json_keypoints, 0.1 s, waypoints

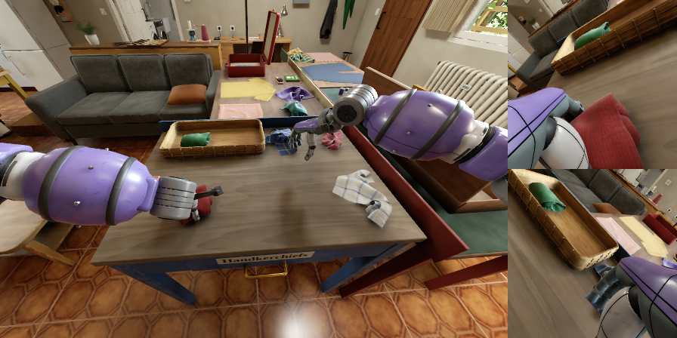R 611 -200 908, 0 0 -100, 91 42 0, 52, tips 15 13 124, 21 80 125, 4 81 125, -13 81 121. L 485 157 817, 4 2 -100, -91 -42 -4, 67, tips 15 -4 126, 21 -86 126, 4 -86 126, -13 -87 122. Base. Head -5 45. Camera 182 -7 1267, 70 -6 -71, -9 -100 0
{"right": {"points": [610.6, -200.2, 1027.7, 577.9, -215.0, 907.6, 643.6, -184.6, 907.9], "thumb": [14.7, 13.1, 123.9], "index": [20.5, 80.3, 125.1], "middle": [3.7, 80.5, 124.9], "ring": [-12.7, 80.5, 121.4]}, "left": {"points": [480.3, 155.0, 937.3, 445.4, 138.6, 815.7, 523.9, 175.3, 819.2], "thumb": [14.8, -4.5, 125.6], "index": [20.7, -86.1, 125.7], "middle": [3.9, -86.3, 125.5], "ring": [-12.6, -87.2, 121.9]}, "base": [0.0, 0.0, 0.000], "head": [-0.087, 0.786]}

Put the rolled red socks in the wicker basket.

{"right": {"points": [610.3, -200.0, 1027.7, 577.1, -215.0, 907.5, 643.9, -184.1, 907.8], "thumb": [14.8, 12.2, 124.3], "index": [20.9, 80.7, 125.1], "ring": [-13.2, 80.2, 122.0]}, "left": {"points": [480.0, 155.1, 936.9, 450.1, 141.1, 815.5, 518.6, 173.2, 818.5], "thumb": [14.8, -8.3, 124.7], "index": [20.7, -75.1, 125.6], "middle": [3.9, -74.4, 125.6], "ring": [-12.6, -75.8, 121.9]}, "base": [0.3, 0.3, 0.000], "head": [-0.087, 0.789]}
